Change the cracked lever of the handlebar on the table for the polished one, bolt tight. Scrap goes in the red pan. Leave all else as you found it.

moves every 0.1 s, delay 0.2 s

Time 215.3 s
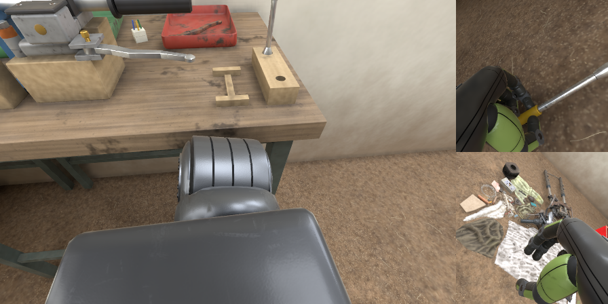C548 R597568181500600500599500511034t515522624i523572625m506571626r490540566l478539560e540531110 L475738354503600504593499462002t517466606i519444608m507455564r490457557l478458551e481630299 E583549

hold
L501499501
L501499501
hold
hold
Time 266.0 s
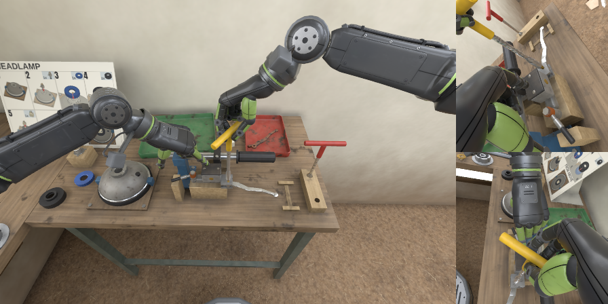C547 R500578336490594468411506545000t515546619i524565625m503550619r490540565l478539559e591538302 L467607339499599514400500493072t515513623i515395624m507457575r490460566l478461559e384571289 E500547

R501499497500512500500i499493498
R500498497500512500500
R500499497500512500500
hold
R501500499
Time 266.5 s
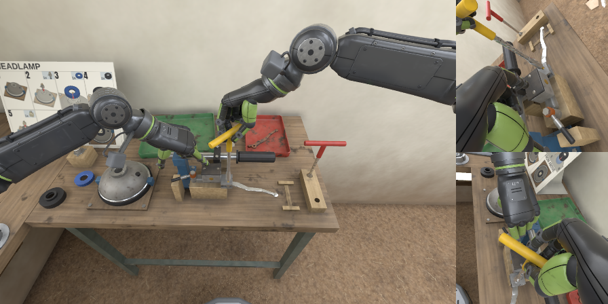C547 R499578335483594470423506563000t515546619i524565625m503550619r490540565l478539559e594535299 L467607339499599514400500493072t515513623i515395624m507457575r490460566l478461559e384571289 E500547

R501500499500501500500
hold
hold
R500500499e499498500
R500501499e499498500
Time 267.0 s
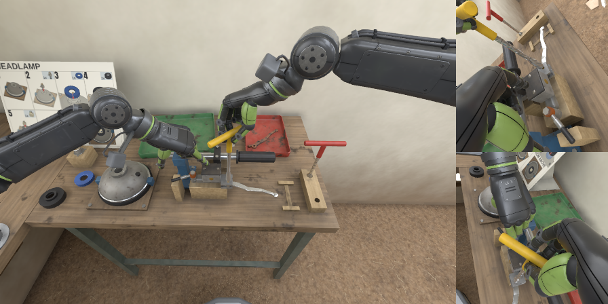C547 R499579335482594471426506567000t515546619i524565625m503550619r490540565l478539559e594534299 L467608339499599514400500493072t515513623i515395624m507457575r490460566l478461559e384571289 E500547

R500501499
R500501499
hold
hold
hold
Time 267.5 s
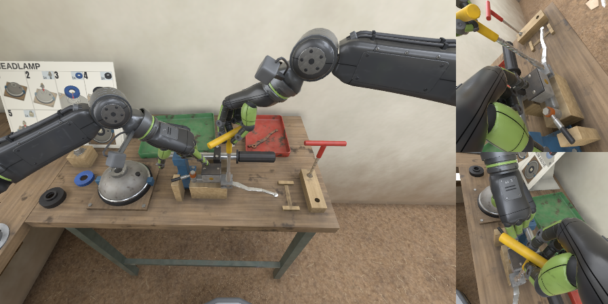C547 R499580335482594471426506567000t515546619i524565625m503550619r490540565l478539559e594534299 L467607339499599514400500493072t515513623i515395624m507457575r490460566l478461559e384571289 E500547

R501499497501508500500
R500499496501518500500
R500498496500526500500
R499498495500531500500
R498498495501534500500
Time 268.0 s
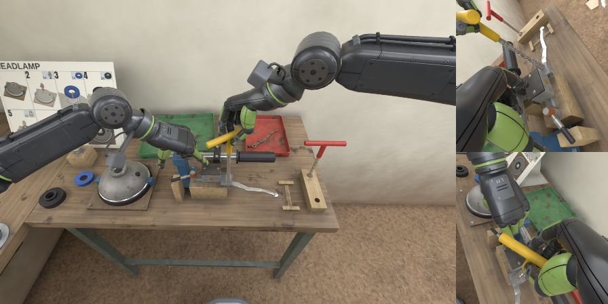C547 R499580334475594478448506585000t515546619i524565625m503551619r490540565l478539559e595529296 L467607339499599514400500493072t515513623i515395624m507457575r490460566l478461559e384571289 E500547

R497499495501534500500e483475499
R497499496500535500500e478476502
R497498497500534500500e473480505
R497498498500528500500i499494499
R498498498500520500500
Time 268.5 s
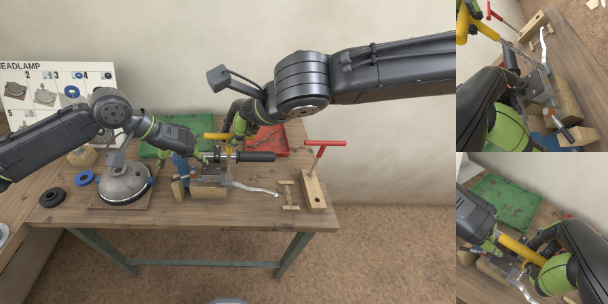C547 R497580333467594497507506600000t515546619i525565625m503551619r490540565l478539559e586516296 L467607339499599514400500493072t515513623i515395624m507457575r490460566l478461559e384571290 E500547

R499499498500511500500
hold
hold
Rt499494500i500504500m499506503
Rt499491502m500504500
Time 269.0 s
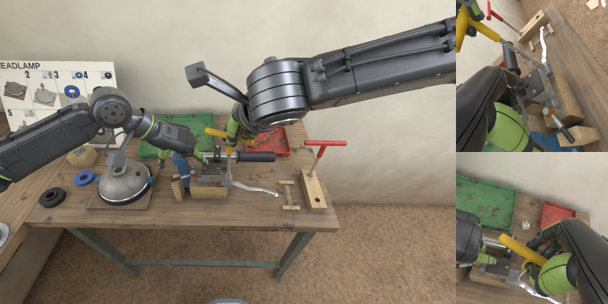C547 R496580333467594502521506598000t515547619i525565626m503551619r490540565l478539559e580514298 L467607339499599514400500493072t515513623i515395624m507457575r490460566l478461559e384571290 E500547

Rt499488503i499504500m500504500
Rt499488503i499504500m500504500
Rt499490501i500504500m500504500
Rt499492500i501505500m500504500
Rt499493499i502505500m500504499
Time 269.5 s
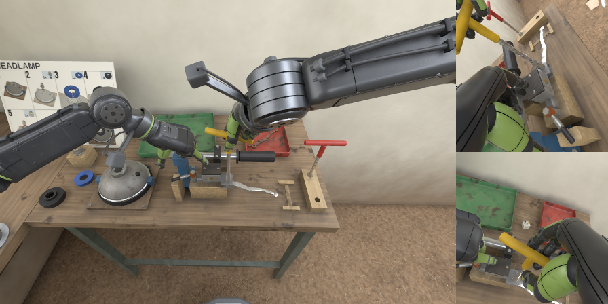C547 R496580333467594502521506598018t513532622i524572626m503558620r490540565l478539559e581514298 L467607339499599514400500493072t515513623i515395624m507457575r490460566l478461559e384571290 E500547

R501499499t499495499i502505500m500504500
Rm499505501
Rm499506502
Rm499506501
Rm499506501
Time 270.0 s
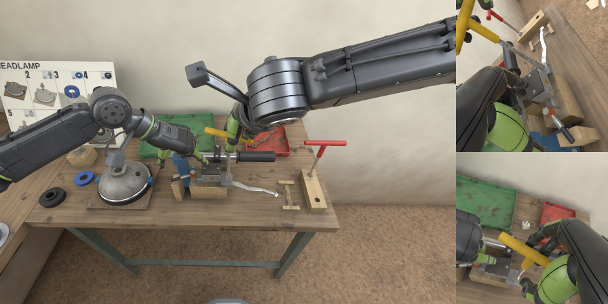C547 R496580333467594502521506598032t512525621i526578626m502565621r490540565l478539559e581514298 L467607339499599514400500493072t515513623i515395624m507457575r490460566l478461559e384571290 E500547

Rm499505501
R500499501500501497500m499506501 L501500499
R500498504499503492500m499505500 L501501499
R499497506499504488500t499496501i498501500m501507501 L500502499
R499497507499505486500t499494502i497501500m502505502 L500503499
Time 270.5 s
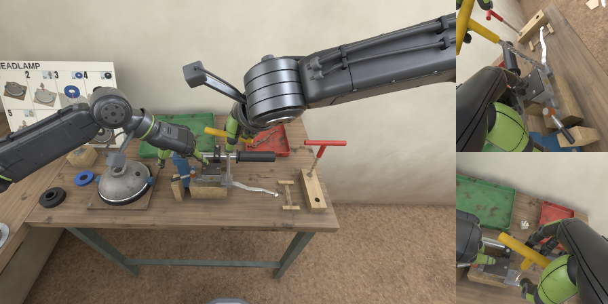C547 R496579334472596502523505597037t512524621i526578626m501574622r490540566l478539559e577512298 L467608339499599514400500493072t515513623i515395624m507457575r490460566l478461559e384571290 E500547

R498497505499506486500t499494502e467487502 L500503499
R498495503499506486500t499494502i497501500m502502502 L501502499
R499495501499504488500 L501501499
R500497500499503491500t500497501 L502501499
hold
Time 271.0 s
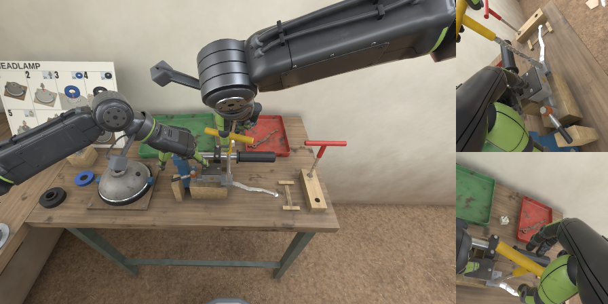C547 R496578337496600500533501594050t510515624i522580626m504580625r490540566l478539559e562507299 L467610339499599514400500493072t515513623i515395624m507457575r490460566l478461559e384572289 E500547

hold
R501498499 L501499499
hold
hold
hold
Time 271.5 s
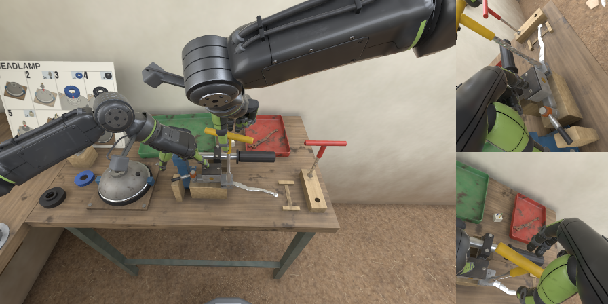C547 R496578337500600500534500594051t510514624i522580626m504581625r490540566l478539559e560506299 L467610339499599514400500493072t515513623i515395624m507457575r490460566l478461559e384572289 E500547

R498497500507500497500t505495500i502505499m503504500l500500501 L502502496
R494495501514500495500 L503505493
R491494500516500494500m502503500 L502505494
R490494500517500495500 L501504497
R491494501517500495500 L501504499
R491495503515500495500 L502505500
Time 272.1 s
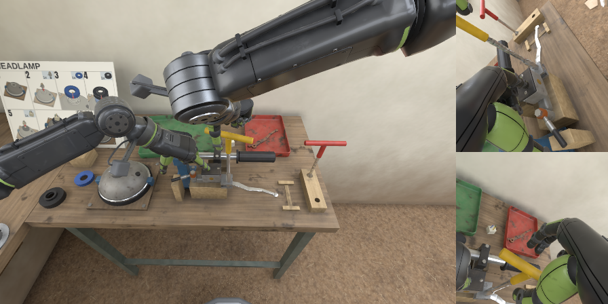C547 R494576339507598518534480592060t515509624i524584625m507584625r490540566l478539560e550503297 L468612338499599514400500493072t515513623i515394624m507457575r490460566l478461559e384573289 E500547

R492497508509500496500e485509506 L503505500
R493499515503499499500e499518514 L503505499i501501500
R497500522500492500500e514519515
R502500525500485500500 Li502501500
R511500525500482501500 Li502501501
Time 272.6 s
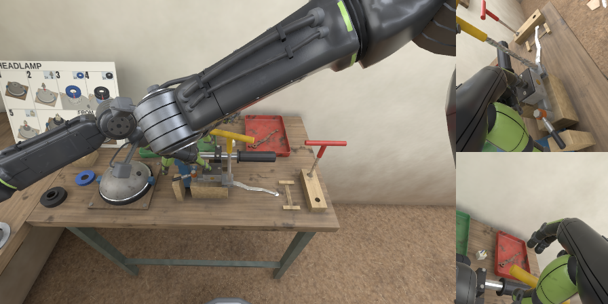C546 R489574345513593535530463588060t515509624i524585625m507584625r490540566l478539560e546508301 L469612338501599515400502493072t515513623i514394623m507457575r490460566l478461559e385574289 E500547

R519499523500481501500
R526499514500481501500 Li503501501
R529499503500482500500 Li503502501
R528499490500482500500e551502486
R524499480500481501500t499501500e549502482
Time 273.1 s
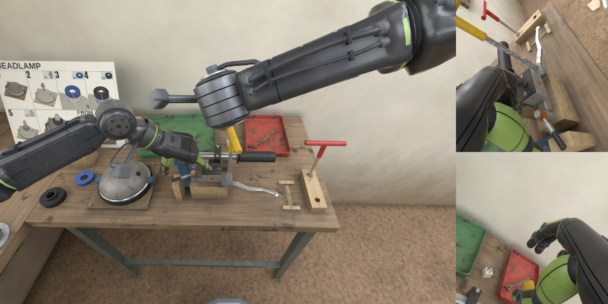C547 R497575355500593537500463593061t516509624i524585625m507584625r490540566l478539560e570511300 L469612338502599515400503493072t515513623i515394623m507457575r490460566l478461559e384574288 E500547

R515499470500481501500e541502482
R505499465500482500500e530503485 Li503502501
R491499466500482500500e517502491 L501505499499501503500
R480499469500482500500e505501497
R471500477499482500500e495500503 Li503503501
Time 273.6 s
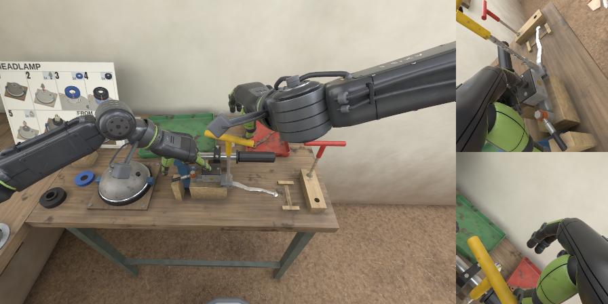C546 R503575342488593536469462587060t515510624i524585625m507584625r490540566l478539560e588512292 L469612338501599515400503493072t515513623i515394623m507457575r490460566l478461559e384574289 E500547

R466500487499482500500e488500508 L500505498
R465499499499481501500e485502510 Li503504501
R468499510500481501500e485503510 Li503506502
R476500519500482500500 Li503507502
R484500526500482500500 Li503509503
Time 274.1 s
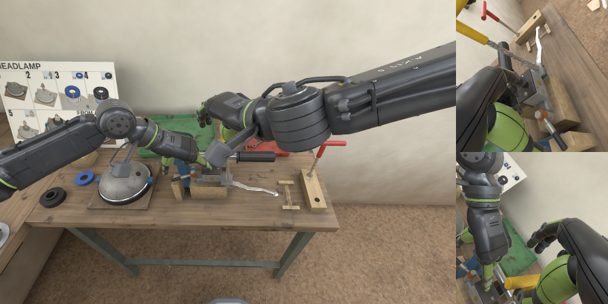C546 R486575335476593529441463571060t514510624i524585625m507584625r490540566l478539560e582512296 L469612338502599515400503493072t515513623i515394623m507457575r490460566l478461559e384574289 E500547

R497500529500482501500 Li503510503
R509499528500482501500 Li503512504
R521498522500482501500e477468484 Li503513504
R528496514500482501500e486478487 Li503513504
R533498499500482500500e505493492
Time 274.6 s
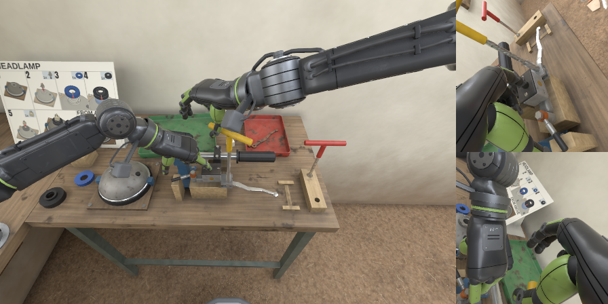C547 R482575348468593520420463547060t515510624i524585625m507584625r490540566l478539560e573503293 L469612338502599515400503493071t515513623i515396624m507457575r490460566l478461559e384574289 E500547

R533499488500482500500e518501494
R527500476499482500500e522504494
R519500467499481500500e520504493
R507499463499481500500e517506495
R495499462499482500500e512508500
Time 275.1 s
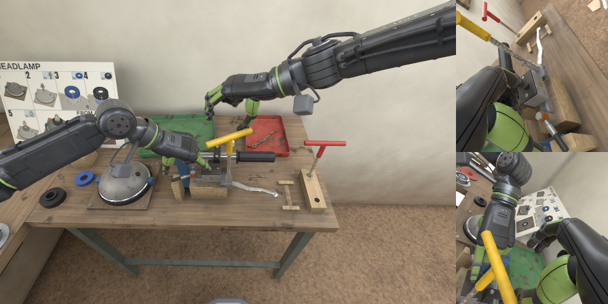C547 R497575343463593508409462518060t515510624i524585625m507584625r490540566l478539560e580503289 L469612338502599515400503493070t515513623i515398625m507457575r490460566l478461559e383574289 E500547

R483499466499482500500e503510508
R475499473500481500500e493513515
R469500484500481500500e483517523
R467500495499481500500e473517526
R472499506499482500500
